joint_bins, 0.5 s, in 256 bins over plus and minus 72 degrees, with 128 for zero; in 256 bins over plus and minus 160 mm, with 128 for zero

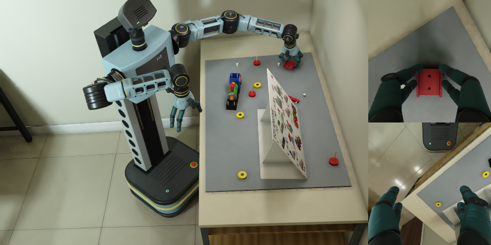R joints 136 35 -114 100 -54 89 147, 434 -129 1075, 0 0 -100, 0 100 0, 112, tips 19 -66 131, 19 66 131, -19 66 131, -19 -66 131. L joints 70 73 -79 51 -104 76 -12, 434 690 820, -3 26 -97, 99 13 1, 28, tips 19 25 130, 19 -20 129, -19 -33 131, -19 32 131. Torso joints 632. Base. Camera 1274 -860 2213, -53 45 -72, 74 66 -13

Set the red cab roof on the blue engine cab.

128 128 128 128 128 128 128 255 128 128 128 128 128 128 128 128 128 128 128 128 135 144 134 170 129 160 198 63 128 128 128 128 128 128 128 128 128 128 128 128 128 128 128 128
